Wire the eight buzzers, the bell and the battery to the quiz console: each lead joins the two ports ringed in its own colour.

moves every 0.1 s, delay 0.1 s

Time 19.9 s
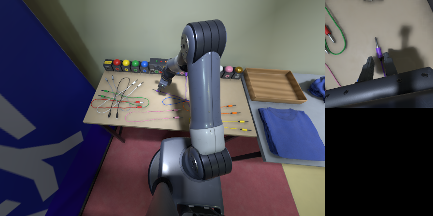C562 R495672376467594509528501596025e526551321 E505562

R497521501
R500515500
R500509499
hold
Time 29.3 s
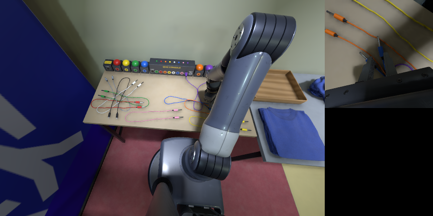C562 R581671340525594477431500427024e556543313 E505562

R504519491500504499500
R503523491499503500500
R502522495500502500500
R501516498
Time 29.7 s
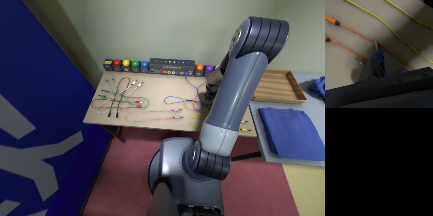C562 R582678337524594475428500430024e558547317 E505562

R501509499
R500504499
R500504499500500500476
hold
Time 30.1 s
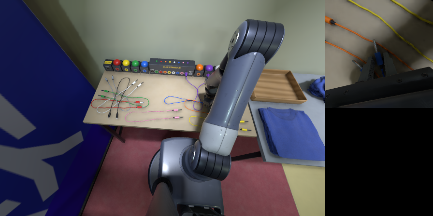C562 R583681337524594476428501431024e559549319 E505562

hold
hold
hold
hold
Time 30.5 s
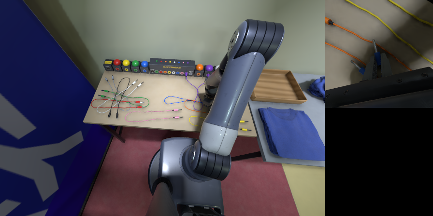C562 R582681337524594475428500431012e559549319 E505562

R502495502501499499500
R499486504501496499500
R491474509500489500500
R483468516500481500500
R474477525500471500500
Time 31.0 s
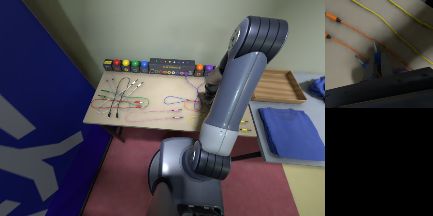C562 R581675339526594478434501425012e556545315 E505562

R468490532500463500500
R464498536500459500500
R464500536500458500500
R464500536500458501500
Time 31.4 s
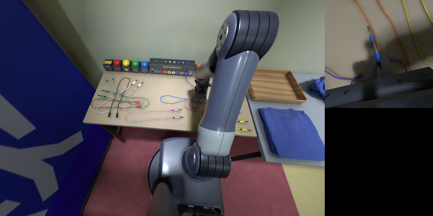C562 R568668352534594493479500402012e545542313 E505562

R464500536500458501500
R464500536500458500500
R464500536501458500500
R463500536500457501500
